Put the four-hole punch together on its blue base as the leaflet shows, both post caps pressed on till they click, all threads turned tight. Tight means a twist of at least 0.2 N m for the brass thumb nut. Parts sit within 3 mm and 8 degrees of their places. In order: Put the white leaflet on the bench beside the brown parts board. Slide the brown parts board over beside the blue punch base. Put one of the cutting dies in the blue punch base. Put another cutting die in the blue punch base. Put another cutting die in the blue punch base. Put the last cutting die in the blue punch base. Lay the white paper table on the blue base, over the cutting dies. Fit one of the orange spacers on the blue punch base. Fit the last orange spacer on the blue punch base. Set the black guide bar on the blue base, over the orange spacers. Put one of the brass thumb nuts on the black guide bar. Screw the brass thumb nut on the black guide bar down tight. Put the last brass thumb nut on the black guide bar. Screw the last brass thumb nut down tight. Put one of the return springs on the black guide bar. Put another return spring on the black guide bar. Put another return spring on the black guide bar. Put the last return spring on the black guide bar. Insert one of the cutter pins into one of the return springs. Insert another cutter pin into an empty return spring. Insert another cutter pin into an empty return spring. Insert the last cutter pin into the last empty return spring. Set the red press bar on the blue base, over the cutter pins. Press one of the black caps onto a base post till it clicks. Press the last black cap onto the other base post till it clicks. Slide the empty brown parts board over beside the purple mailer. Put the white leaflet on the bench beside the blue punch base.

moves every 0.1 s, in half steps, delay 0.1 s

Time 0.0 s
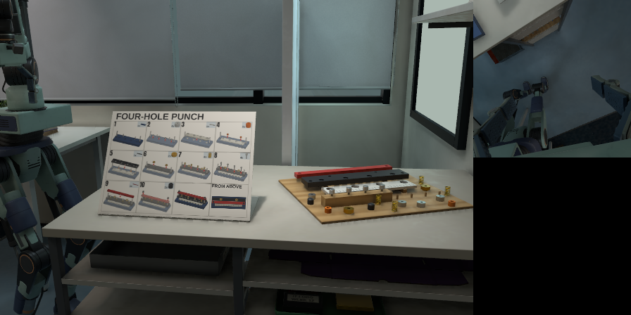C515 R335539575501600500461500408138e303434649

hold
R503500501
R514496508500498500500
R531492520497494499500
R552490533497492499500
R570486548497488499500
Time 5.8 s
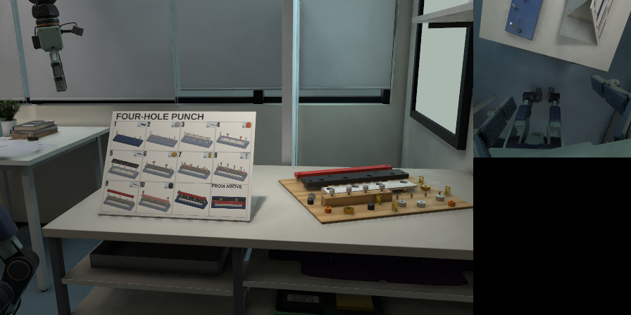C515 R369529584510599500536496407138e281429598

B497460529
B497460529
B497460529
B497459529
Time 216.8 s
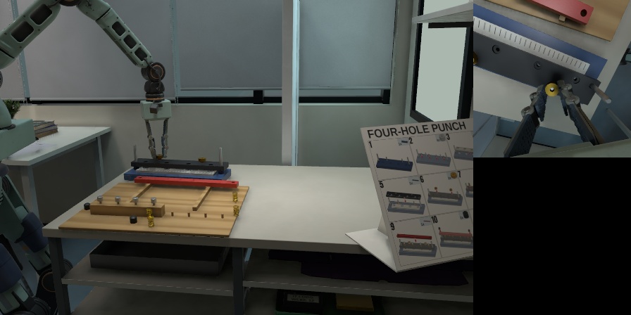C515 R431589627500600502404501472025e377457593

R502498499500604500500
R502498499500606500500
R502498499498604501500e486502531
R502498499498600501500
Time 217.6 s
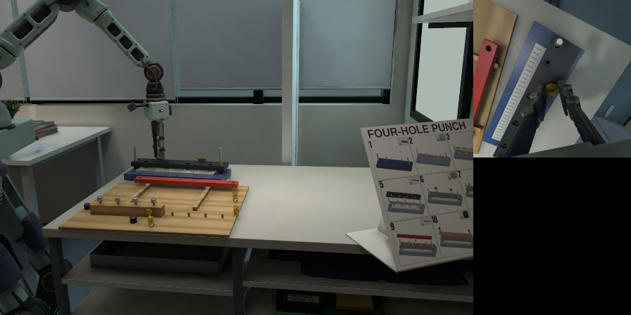C515 R431589627500600502454498589025e370458609

hold
R502498499499500498511
hold
hold
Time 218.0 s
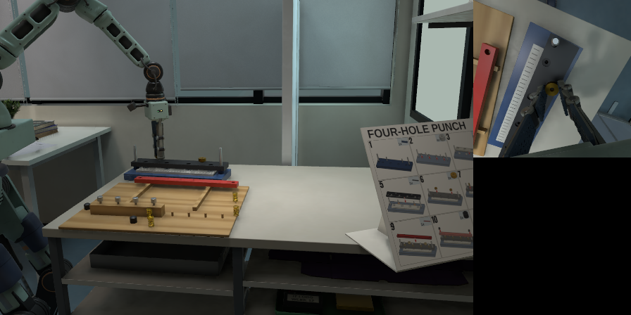C515 R431589627500600501457499590028e370458610

hold
R498502501500494500500
R500500500500472500500e497504510
R500500500500444500500
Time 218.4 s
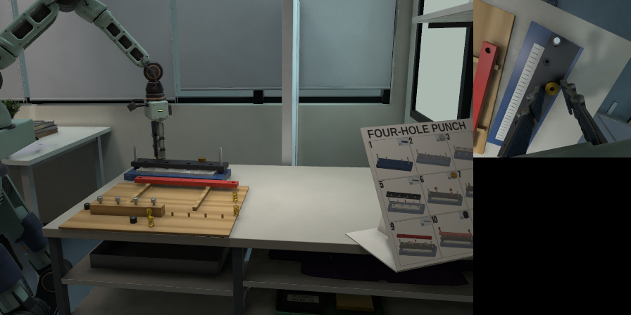C515 R431589627500600501452499588036e370458610

R498500501498418501500
R499500498498400501500
R500500500500392500500
R500500500500390500500
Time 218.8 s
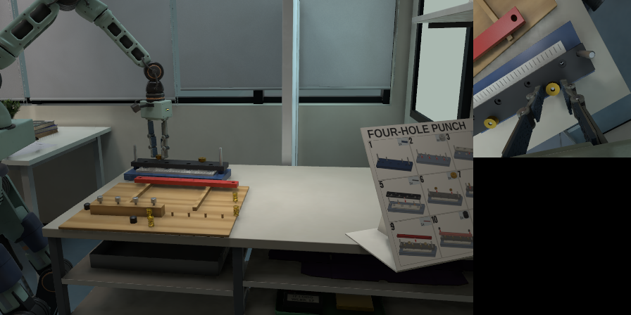C515 R431589627500600501409500541036e371458608

R499500498499392498500
R500500500499390498500
R500500500500390500500
R502500499500392500500
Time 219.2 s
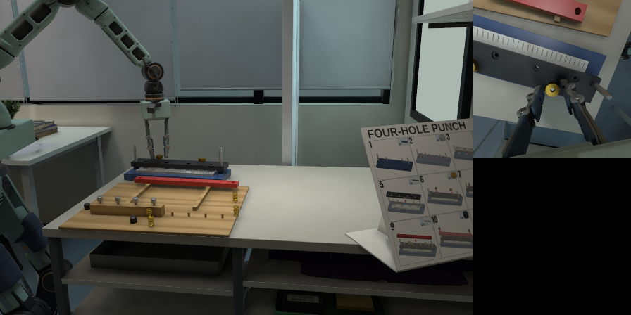C515 R431589626501600501404502471036e374457601

R502500499500392500500
R500500500500390500500
R500500500500392500500
R500500500500390500500e518506459
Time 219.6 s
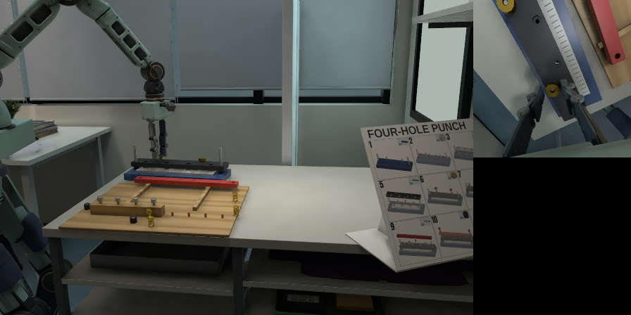C515 R431588626501600502466502406036e377457593

R500500500500392500500
R499500498500392500500
R500500500499390498500
R500500500499390498500
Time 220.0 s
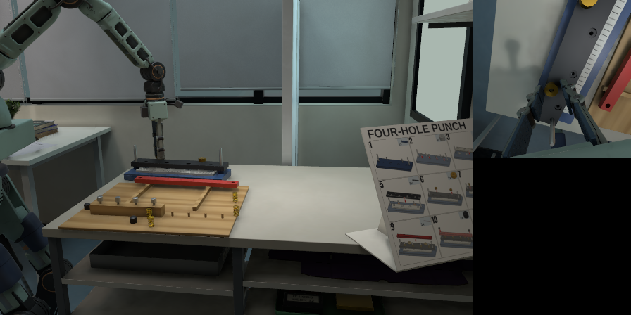C515 R431588626501600502546501411036e381459585

R500500500498392501500
R500502500498392501500e521520460
R500502500500390500500
R500500500500390500500
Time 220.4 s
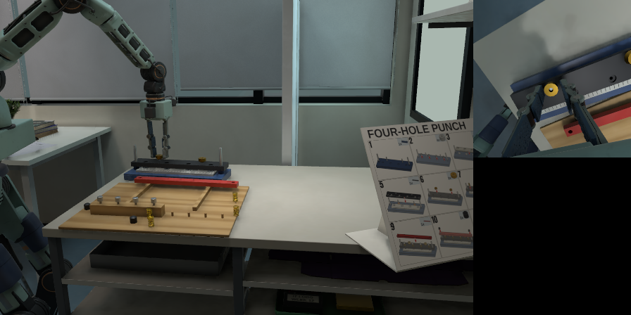C515 R432588626501600502597500474036e385462577

R500500500500392500500
R500502500500392500500
R500500500499390498500
R500500500499390498500
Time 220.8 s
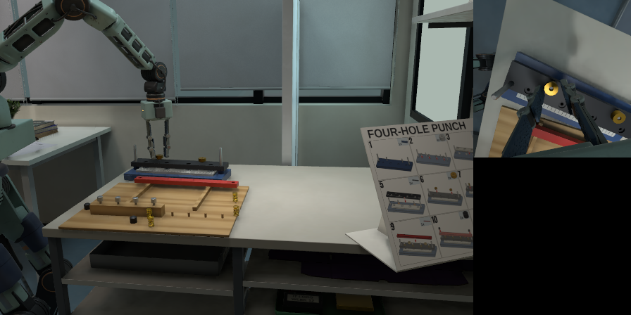C515 R432588626500600501590499544036e388466570

R498500501500392500500
R500502500500392500500e515530466
R500500500500390500500
R500500500500394500500
